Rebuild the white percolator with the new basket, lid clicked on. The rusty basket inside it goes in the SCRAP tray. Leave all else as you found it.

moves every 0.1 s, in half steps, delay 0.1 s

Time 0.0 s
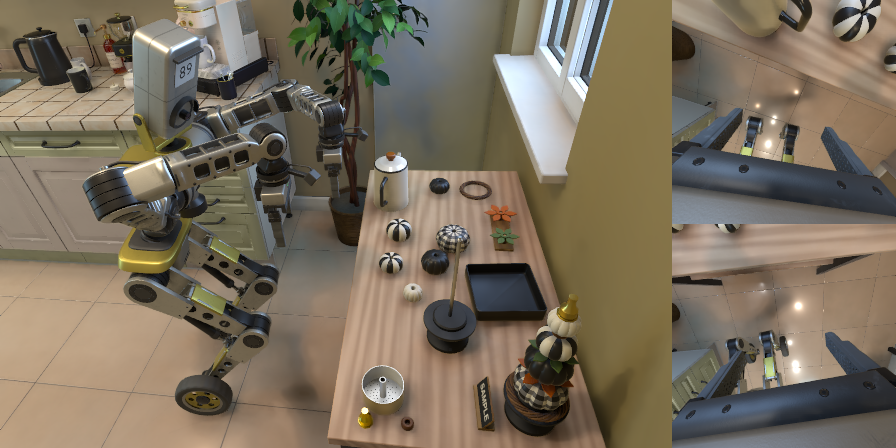C538 R459654442500600500498500400110e397600405 L487674513500600500498500400110e454630576

hold
R500496500 L500496500
R500482500e500482500 L500482500e500482500
R500466500e500464500 L500466500e500464500
R500452500e500454500 L500452500e500454500
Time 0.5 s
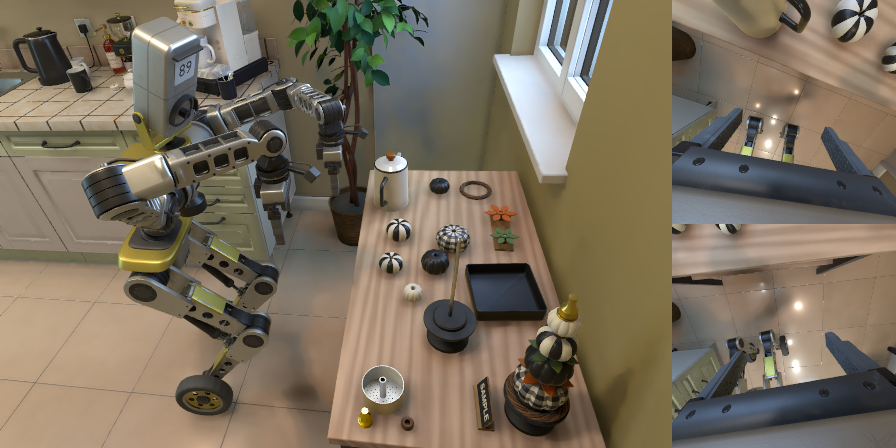C538 R459650442500600500498500400110e397597405 L487670513500600500498500400110e454626576

R500448500e499454503 L500448500e499452498
R500450500e499456503 L500450500e499456498
R500458500e500460500 L500458500e500460500
R500462500e500460500 L500462500e500460500
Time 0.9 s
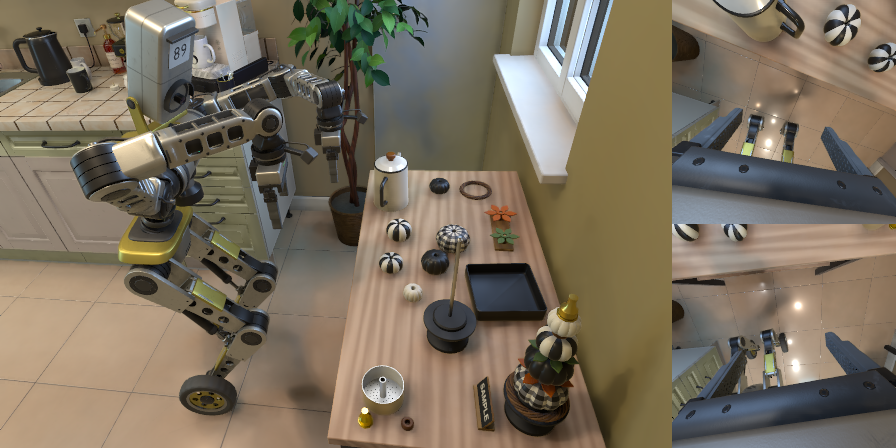C538 R459639442500600500498500400110e397587406 L487659513500600500498500400110e453617576

R500466500e502462499 L500466500e500462500
R500474500e501464497 L500474500e501468502
L500490500
hold
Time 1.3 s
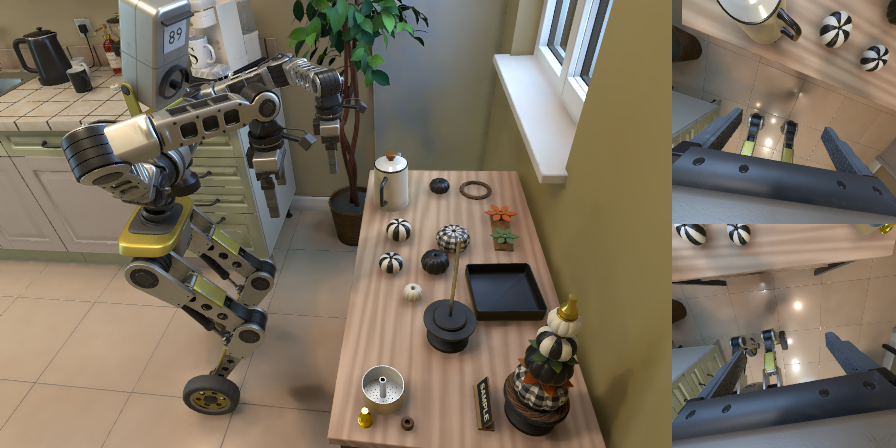C538 R459634442500600500498500400110e397581405 L487654513500600500498500400110e454611576

hold
hold
hold
B500500499
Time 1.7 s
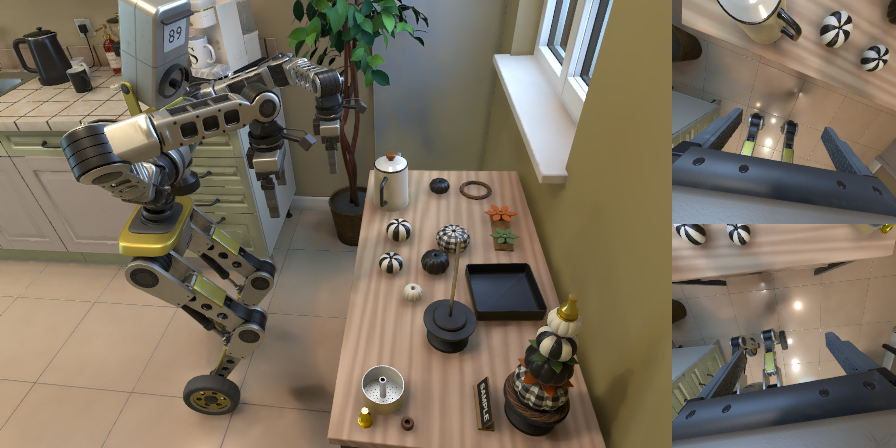C538 R459634442500600500498500400110e397580405 L487654513500600500498500400110e454610576

B500500493
B500500484
B500500473
R499500498 L499500498 B500500463
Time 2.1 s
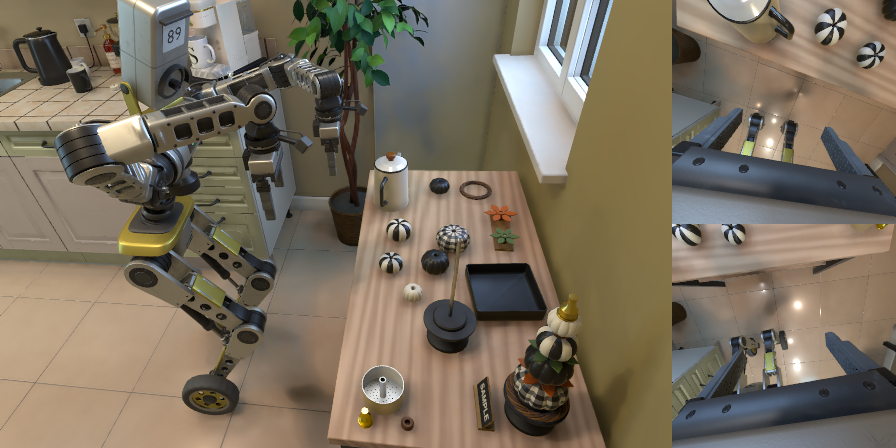C538 R456634438500600500494500400110e392580404 L487654508500600500494500400110e456610572

B500500453
L499500498 B500500445
R497500499 L499500498 B500500438
B500500432
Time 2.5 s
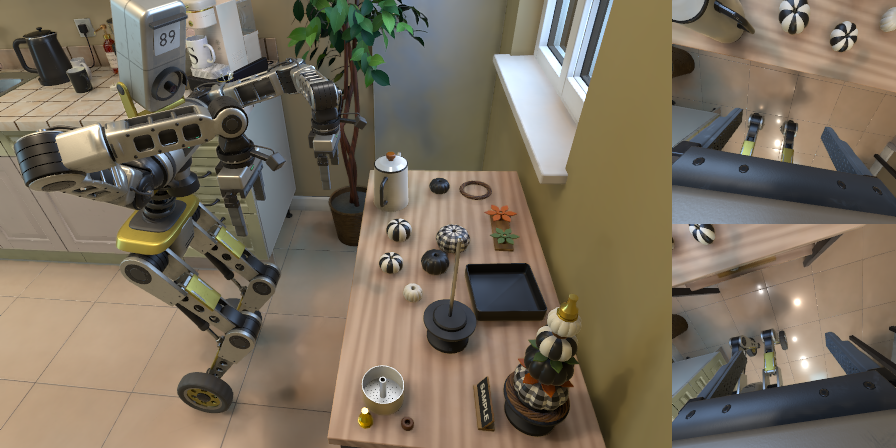C538 R445634427500600500480500402110e380580402 L485654491500600500480500402110e462610562

L499500498 B500500427
B500500423
B500500420
B500500420
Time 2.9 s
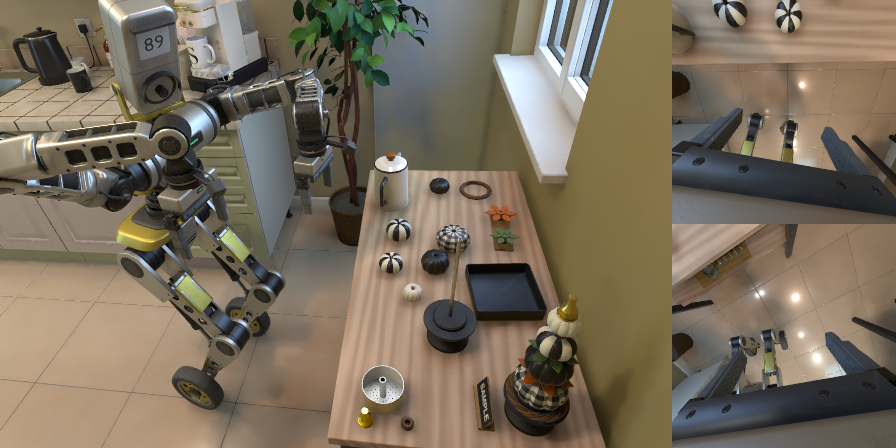C538 R423634412500600500459500409110e355581402 L477654466500600500459500409110e470610540

B500500421
R500500500 B500500423
B500500426
B500500430
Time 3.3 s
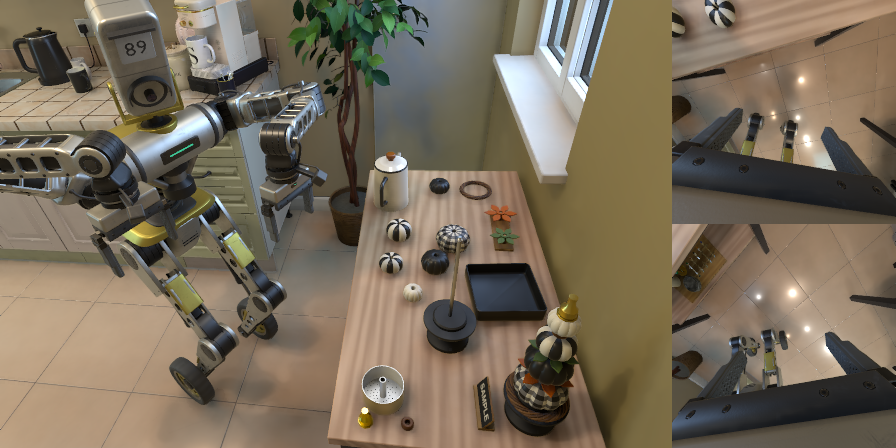C538 R394634401500600500436500423110e322581411 L460654439500600500437500423110e473610509

B500500436
B500500444
B500500452
B500500461
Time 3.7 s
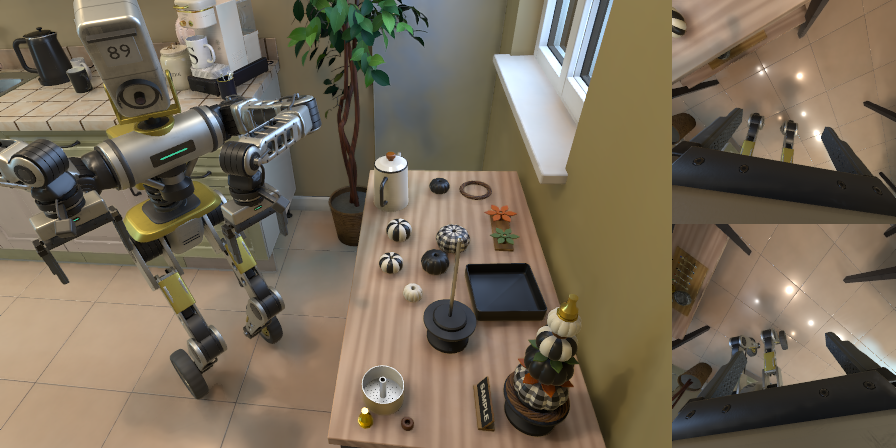C538 R376634399500600500425500434110e308581418 L447654426500600500425500434110e471610494

R502500499 L503500501 B500500471
B500500481
R503500501 B500500491
R503500501 L501500502 B505500500
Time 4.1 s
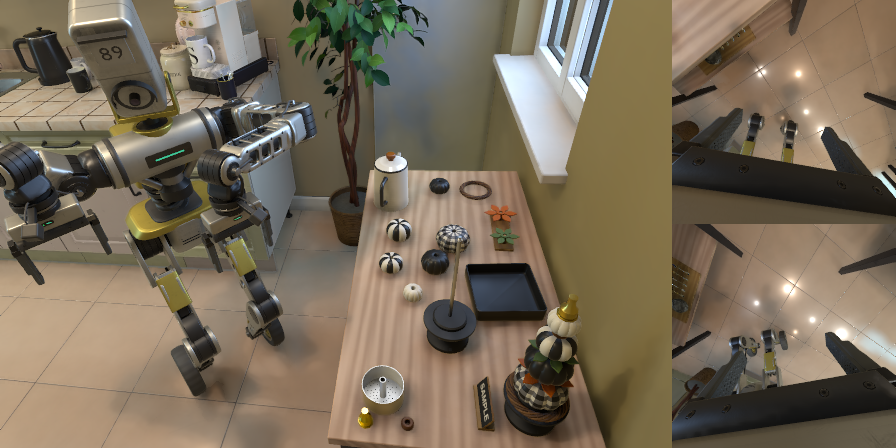C538 R367634398500600500420500440110e299581425 L440654420500600500420500440110e469610485

B515500505
B527500508
B539500511
B548501514
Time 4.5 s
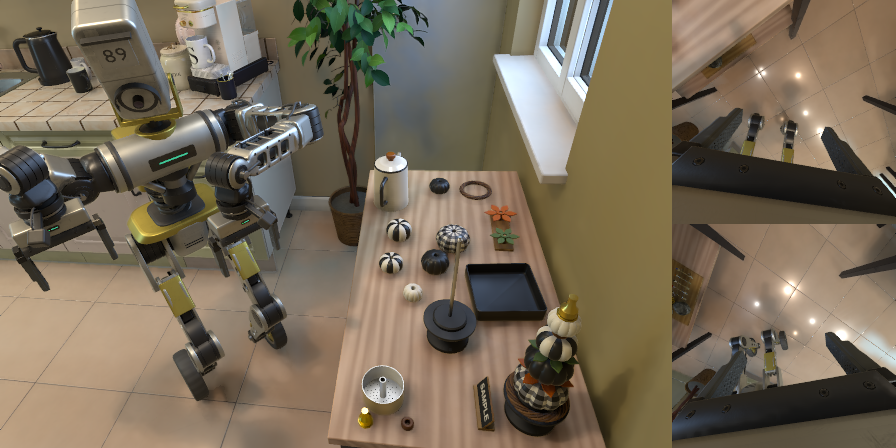C538 R374634392500600500421500439110e304580419 L446654415500600500421500439110e473610481

B556501517
B561501518
B565501519
B565501519
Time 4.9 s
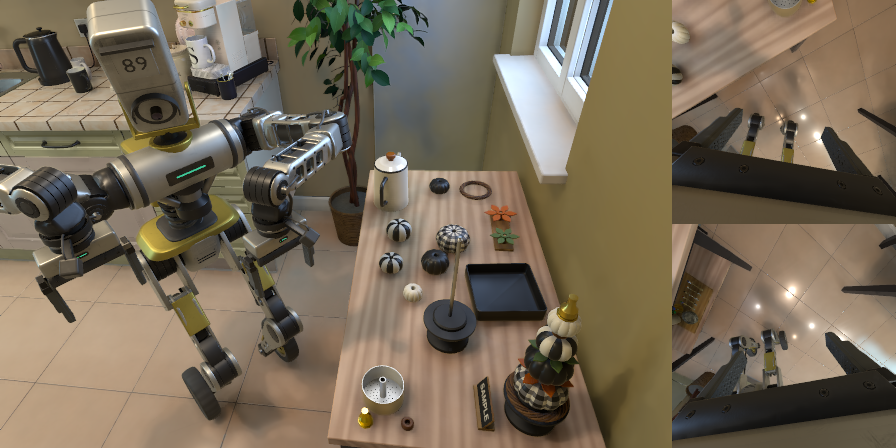C538 R395634373500600500424500435110e324580398 L467654399500600500424500435110e489610468

B563501519
B558501518
B551501515
B543501513
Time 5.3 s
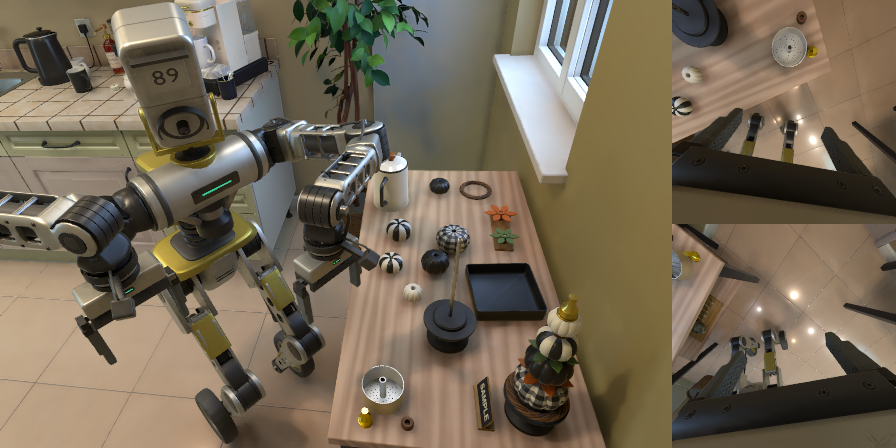C538 R422634352500600500428500430110e352580370 L492654383500600500429500430110e512611451

L498498501 B533501510
B521500506
B509500502
hold
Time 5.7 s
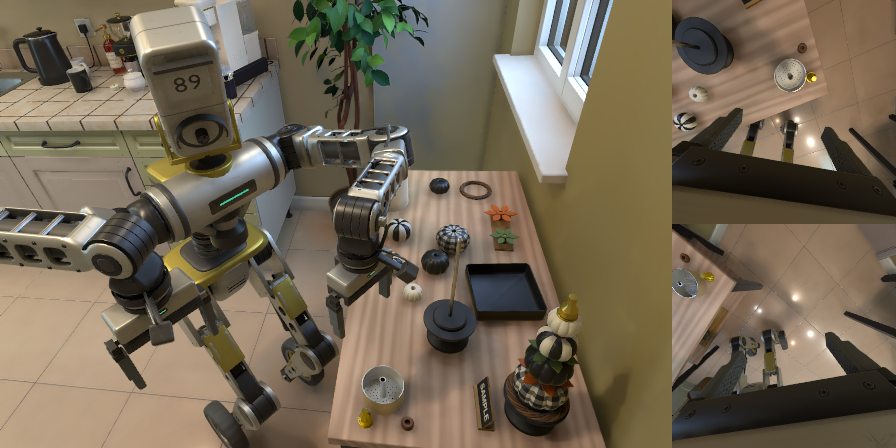C538 R432634345500600500430500429110e362580361 L501654377500600500430500429110e520611446

hold
hold
hold
L504500514500498500500
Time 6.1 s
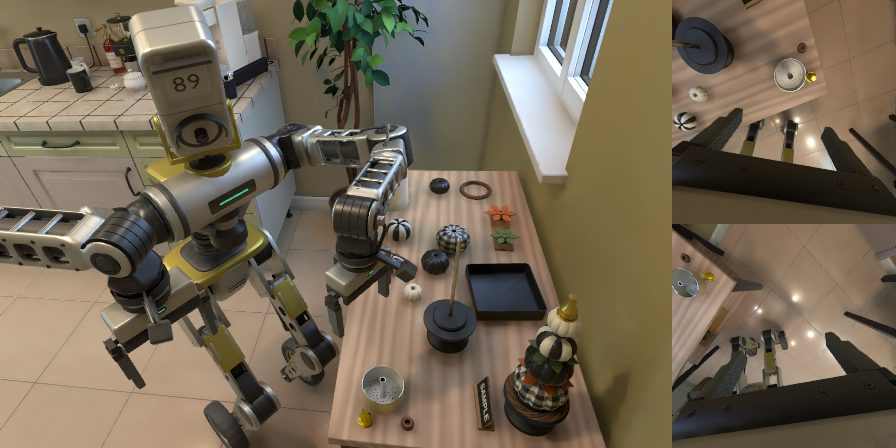C538 R432634345500600500430500429110e361580362 L500654377500600500430500429110e520610446

L510500531500496500495
L521500559500492500500
L527502582500488500495
L532502597500486500500
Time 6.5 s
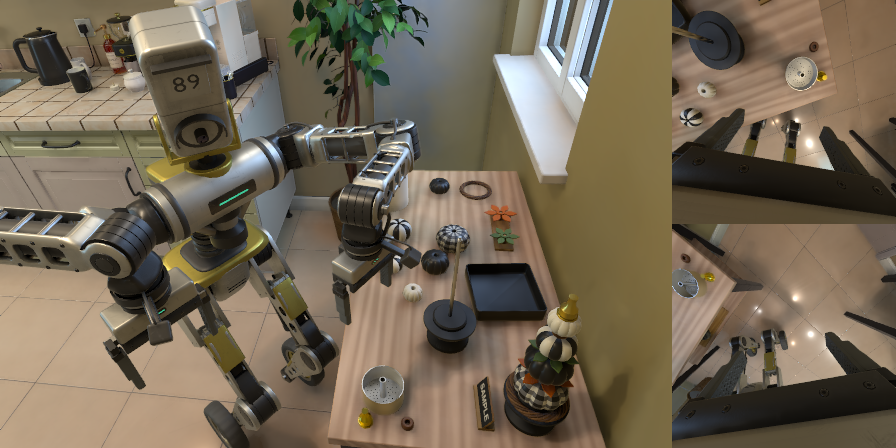C538 R432634345500600500430500429110e361580361 L504654386500600500433500426100e524611452

L536502605501486502496e542502600
L537502607501484502500
L537502607502484499495
L537500607502486499500
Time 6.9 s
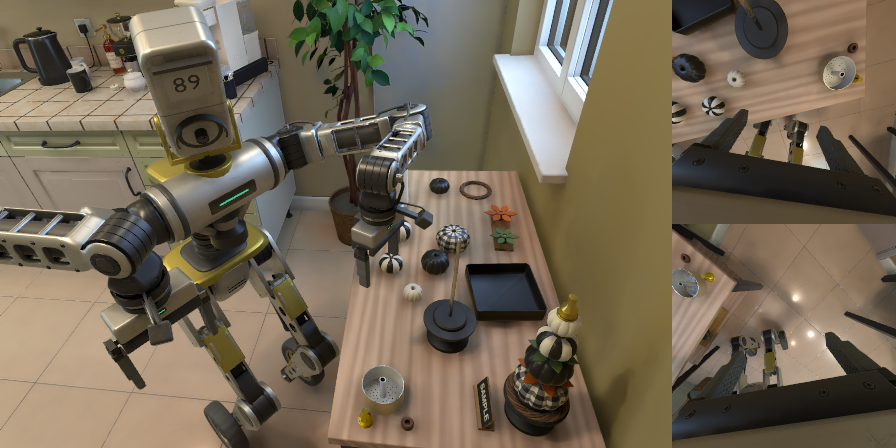C538 R432634345500600500430500429110e361581361 L511655409500600499442499419091e534612473

L537500607501486502496
L537500607501484502500
L537502607502484499495
L536502605502484499500e483514610
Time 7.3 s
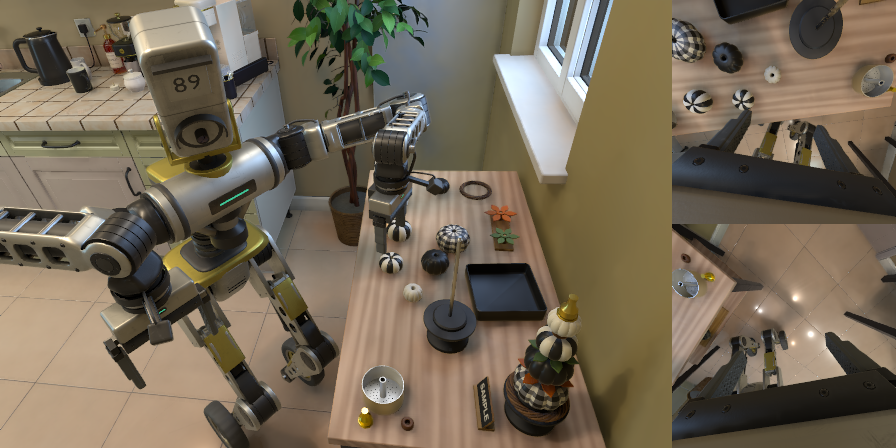C538 R432634345500600500430500429110e361581361 L519655432500600499451499413082e537616497

L537500607502486499496
L535500607501486502500
L534502606501484502495
L530502607502484499500
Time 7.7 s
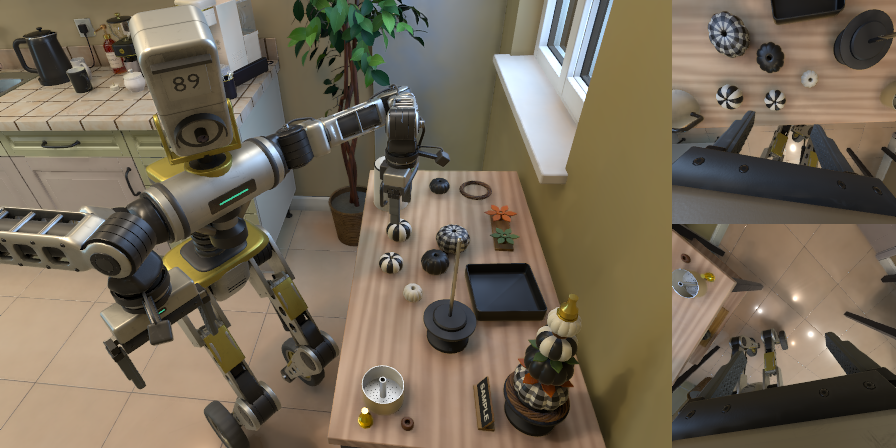C538 R432634345500600500430500429110e361580361 L528655458499600499463499407073e529622527

L525502610502486499496
L518502609500486500500
L512502609502484499495
L503502611502484499500
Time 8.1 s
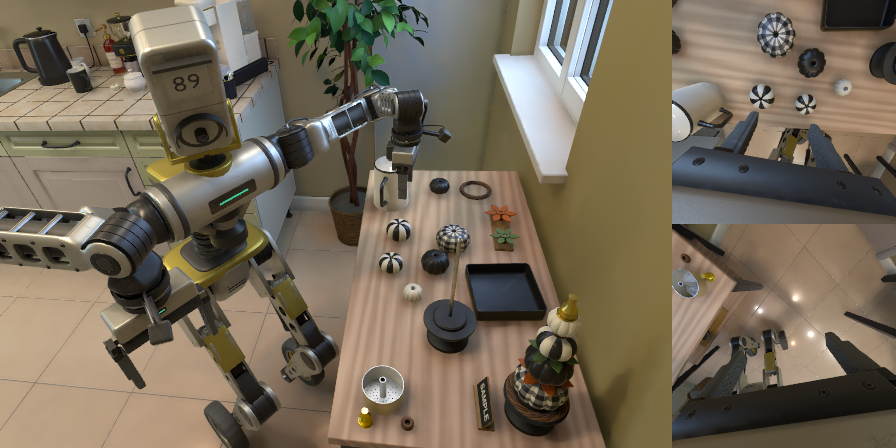C538 R432634345500600500430500429110e361580361 L532656481500600499474500403064e515629546

L497502612500484500496
L493502612500486500500e406516559
L490504611503486501495e401500553
L490504611503484501500e392486548
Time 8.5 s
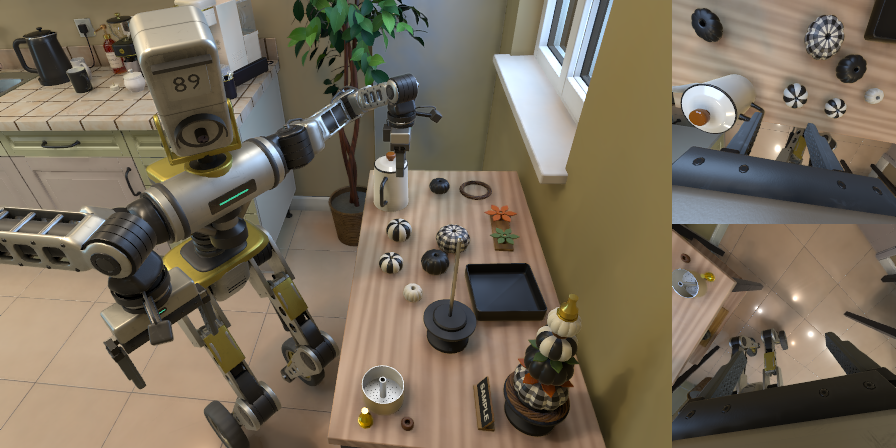C538 R432634345500600500430500429110e361581361 L531656506500600500485500401055e494633559

L489502609500484500496e390472538
L490502606500486500500e393460526
L491502595502488499500e409452514
L496502571502490499500e434454505
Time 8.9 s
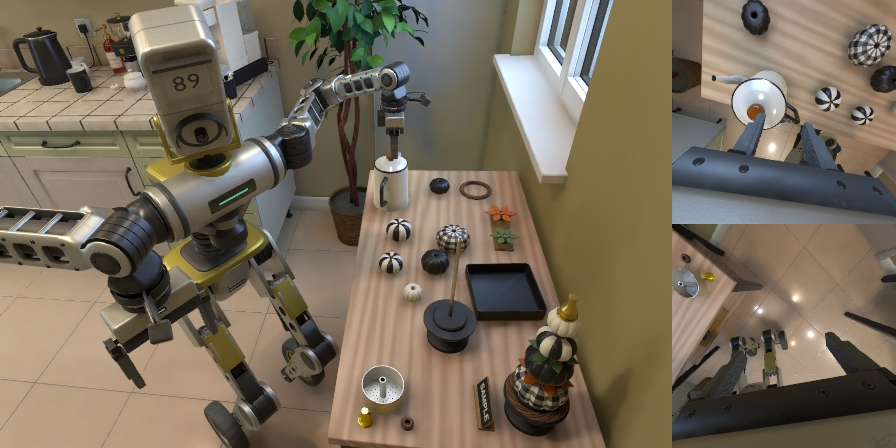C538 R432634345500600500430500429110e361580361 L529657528500600499495499400051e472625565

L496500544502494499500e460464499
L499500521e481478498
hold
hold
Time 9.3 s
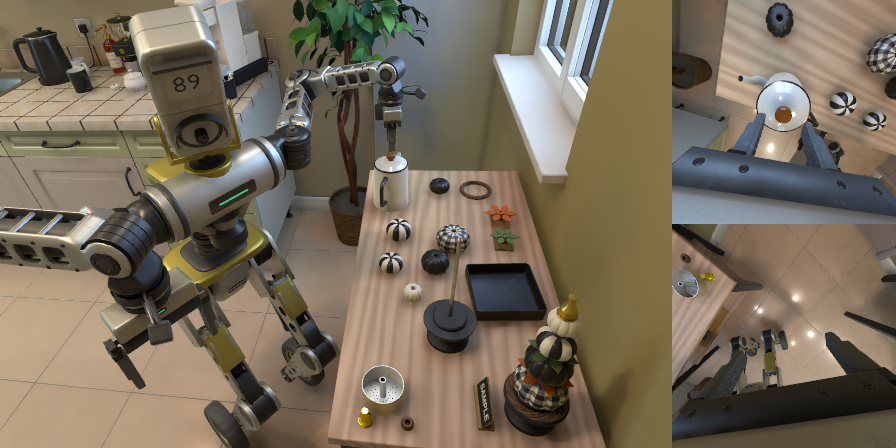C538 R432634345500600500430500429110e361580361 L529657534500600500498500400051e466620565

hold
hold
L500510500500500500497
L500522500500498500493
L500536500
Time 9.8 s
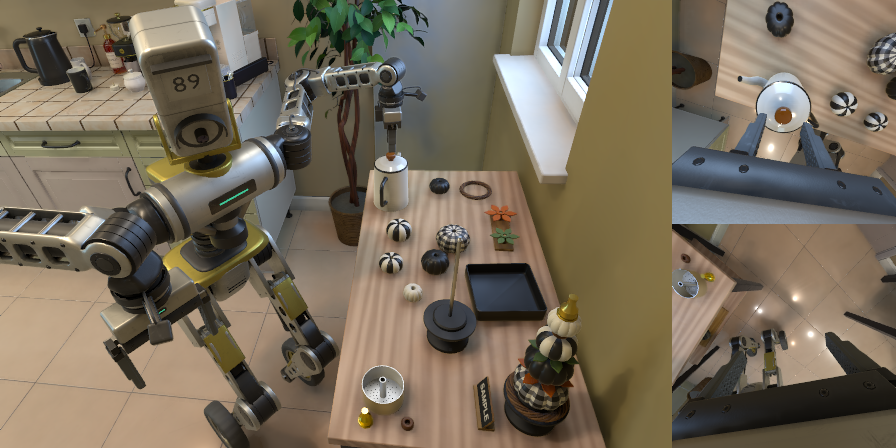C538 R432634345500600500430500429110e361580361 L529659534500600500498500400044e466621565

L498544501
L498538501
L500526500
L500512500
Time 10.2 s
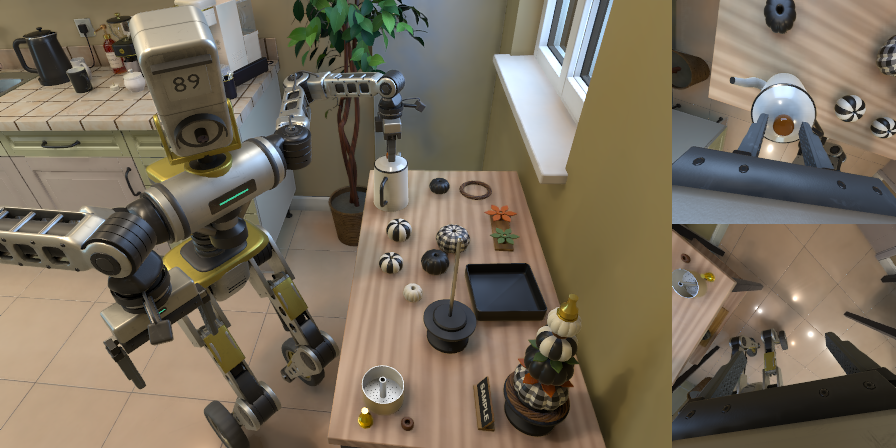C538 R432634345500600500430500429110e361580361 L529667534500600500499500400044e464622565

L500504500
hold
L500500500498500501460
L500500500498500501460
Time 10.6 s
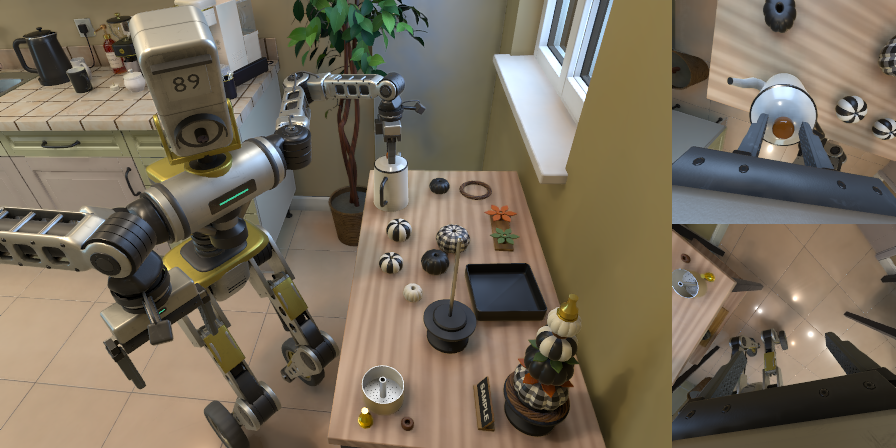C538 R432634345500600500430500429110e361580361 L529668534500600500499500400029e464622565

L500500500500500500471
hold
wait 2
L500490500
L500480500
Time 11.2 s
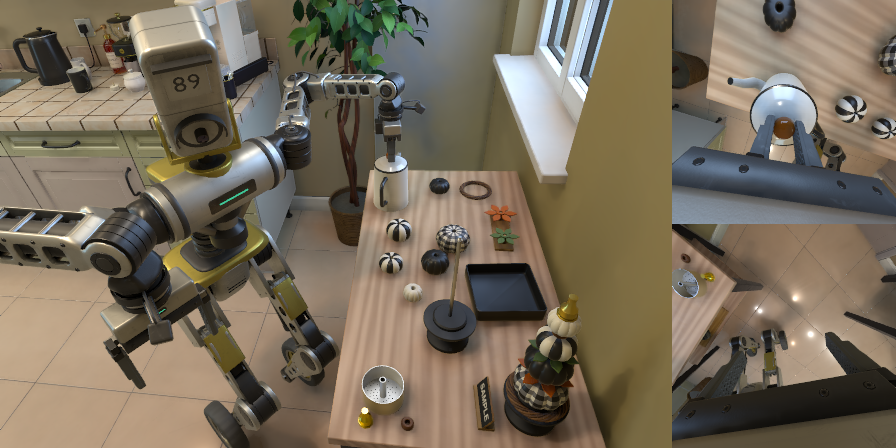C538 R432634345500600500430500429110e361580361 L529668534500600500499500400026e464622566

L500472500
L500472500e506500499
L500478500
hold
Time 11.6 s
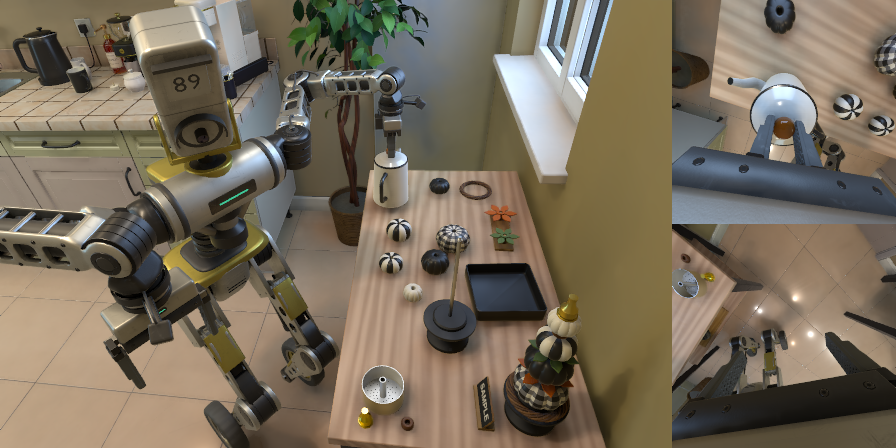C538 R432634345500600500430500429110e361581361 L529663534500600500499500400026e465621565

hold
hold
hold
L500504500
L500512500
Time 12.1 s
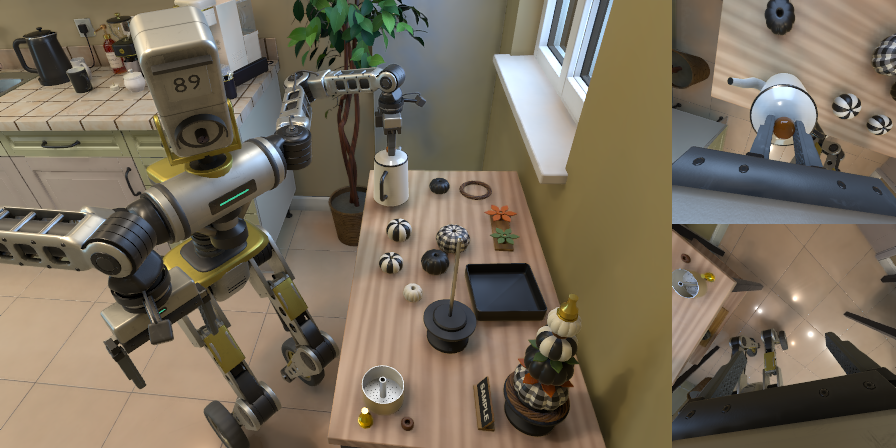C538 R432634345500600500430500429110e361581362 L529662534500600500499500400026e465621565

L500516500
L500516500
L499514498
L497508499
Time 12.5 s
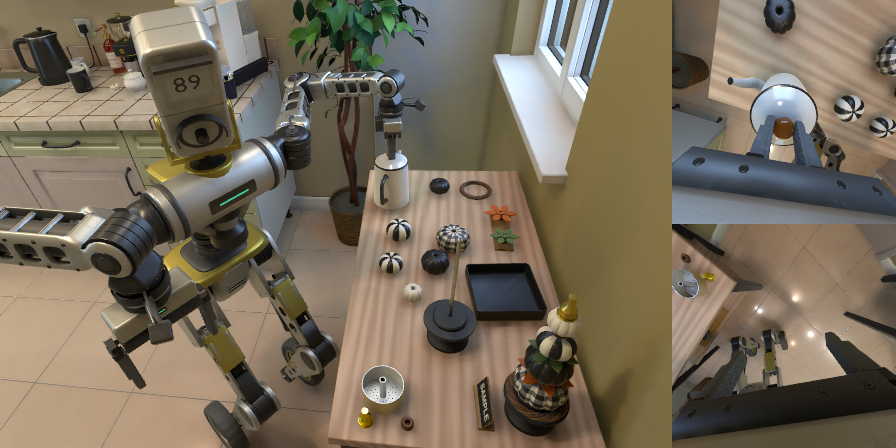C538 R432634345500600500430500429110e361581362 L529667534500600500499500400026e464622565

L500502500
hold
hold
hold
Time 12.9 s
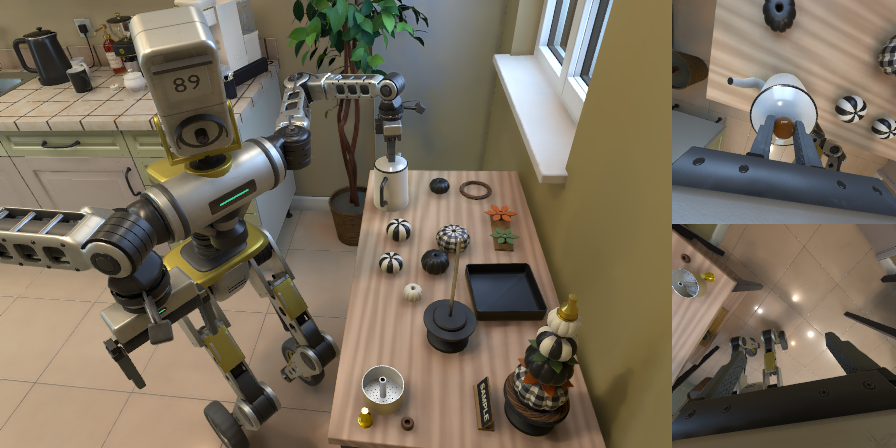C538 R432634345500600500430500429110e361581362 L529668534500600500499500400026e464622565

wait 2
R496500495499502498500
R490502489498504496500
R484504481497506495500
R479506474497508493500e473510504
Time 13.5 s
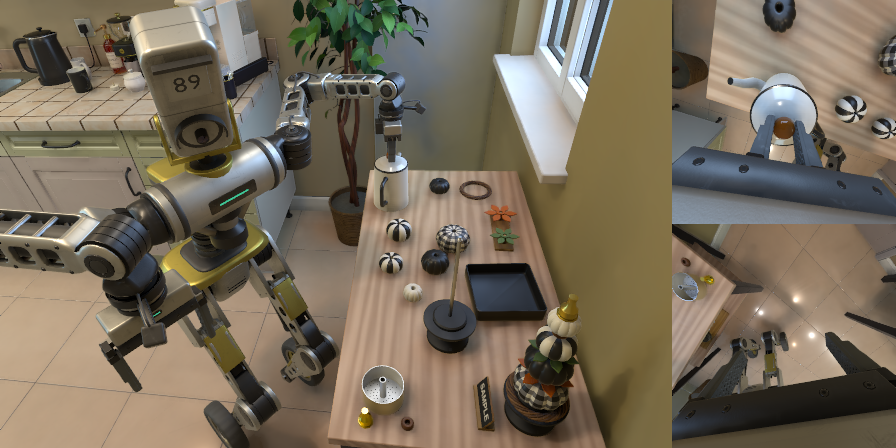C538 R430635344502600499428501430110e360581361 L529668534500600500499500400026e464622565

R472508469498512490500e466512507
R468510464497514488500e458522504
R463516460497514488500e454532502
R463524460498514486500e451540503
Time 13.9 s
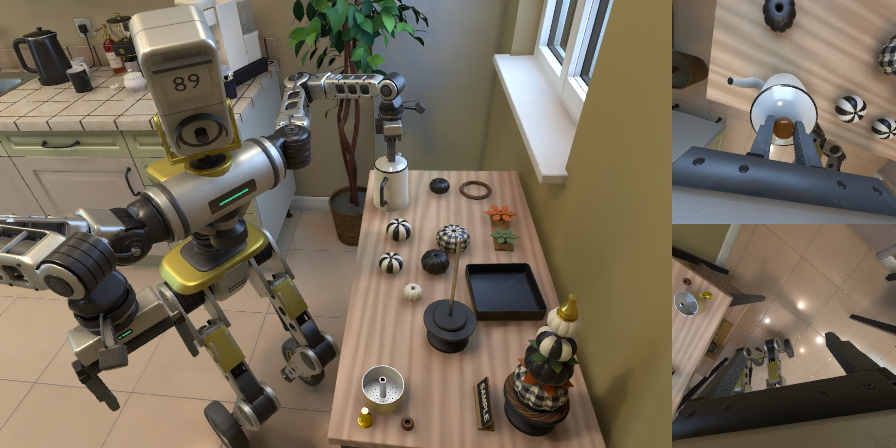C538 R424636337509600496423505437110e352585362 L529668534500600500499500400026e464622565

R464532462499514483500e449548504
R468538464499514483500e450556501
R476546467498512481500e454564497
R487554473500508480500e460572494
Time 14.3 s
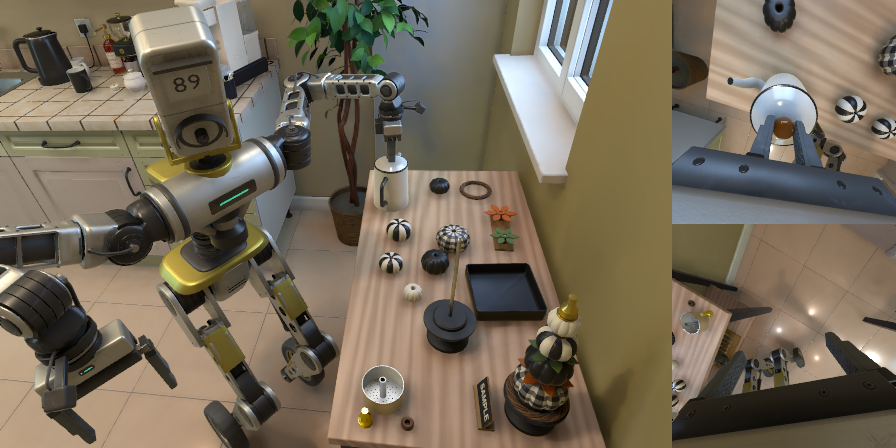C538 R416645328523597493418516446110e339599363 L529668534500600500499500400026e464622565

R500560482501504479500
R517564490503500479500e480584485
R537564498502496477500e492586482
R558562510501490478500e506588475
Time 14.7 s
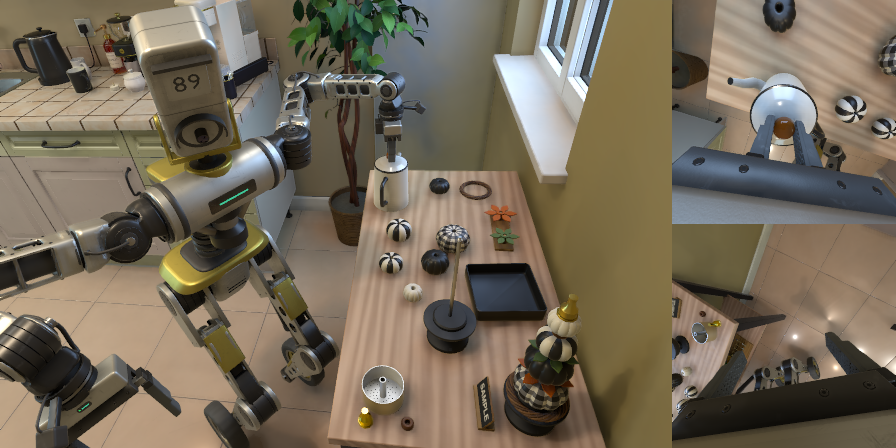C538 R420659325539592495421530446110e334617360 L529668534500600500499500400026e464622565

R575556522499486478500
R591548535499480478500e536580468 Le499498498
R604540548496474478500e547572465
R617524560492470477500e564560461
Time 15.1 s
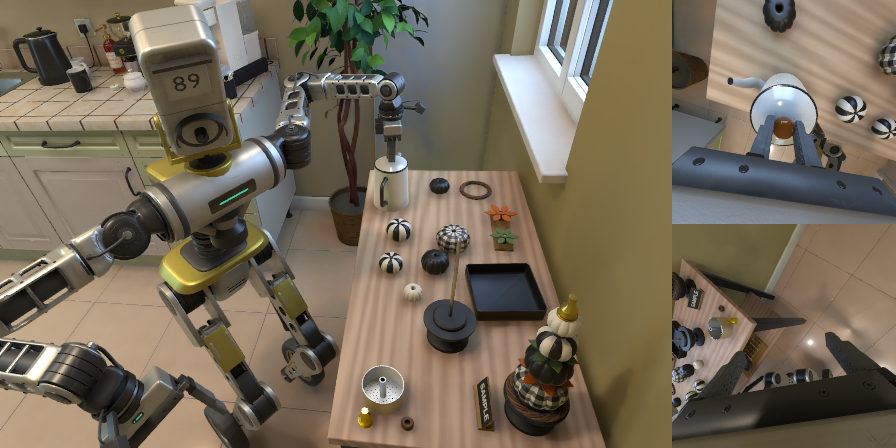C538 R439669332554584501436541435110e342635352 L529668534500600500499500400026e464622566

R618516573489468481500e570546461
R617504584486464480500e580532463
R610494594484462481500e583520465
R600490601483462482500e585508469
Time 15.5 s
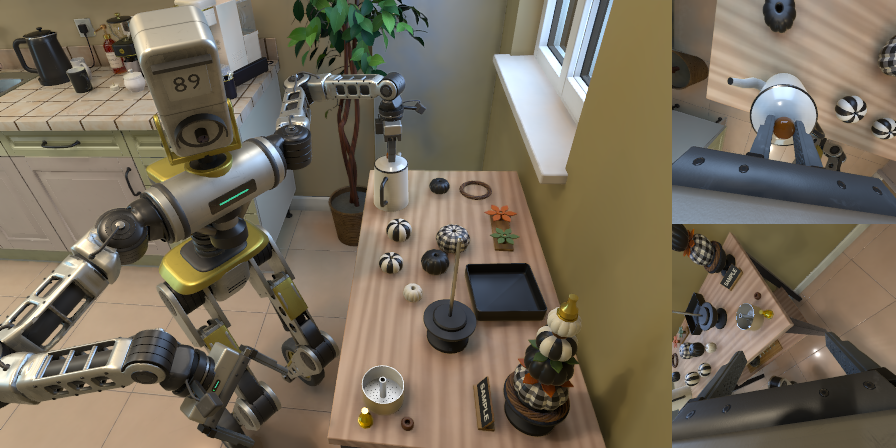C538 R462671348563577508458542419110e354642346 L529668534500600500499500400026e464623566

R590486603479460483500e587496473
R577486603477460484500e585488478
R563486601478462486500e580476482
R550490598479464488500e575468487
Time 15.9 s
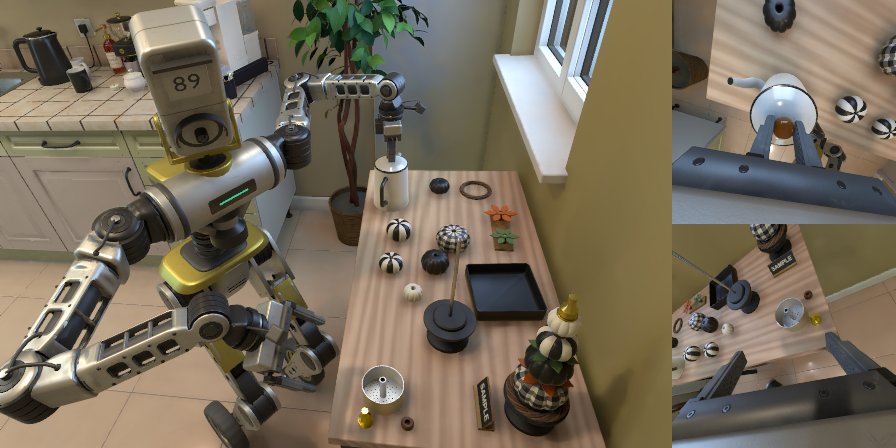C538 R482668373569571516493529405110e378640339 L529668534500600500499500400026e464623566

R538492590478466490500e572468493
R527496580478470490500e560466496
R518500571481472491500e550462499
R512504558482476495500e547462502
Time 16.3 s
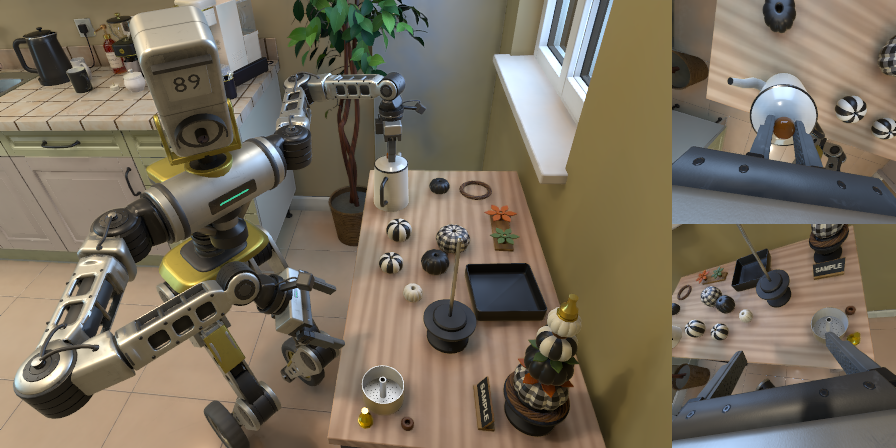C538 R489667389569569520515514402110e389635338 L529668534500600500499500400026e464623566

R508504549485478496500e539470504
R503506540487482495500e531476505
R502504528489486496500e525480506
R501504517493492499500e514484502
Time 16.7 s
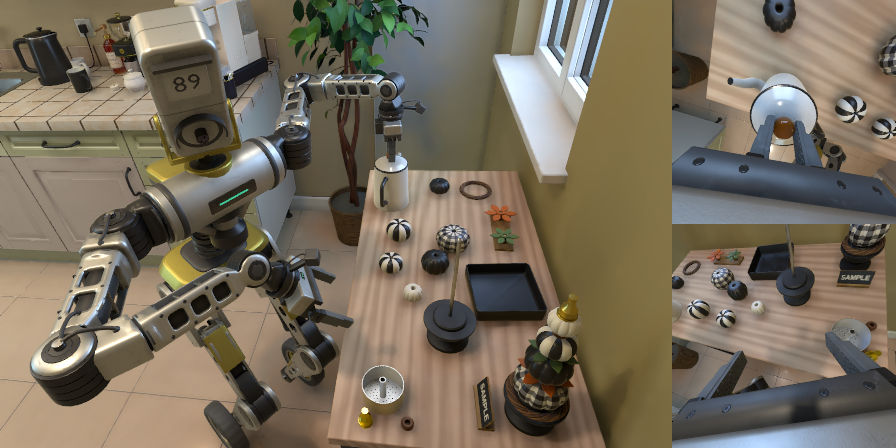C538 R490668399568569523531502405110e399627339 L529668534500600500499500400026e464622566

R501502511496496500500
hold
hold
hold
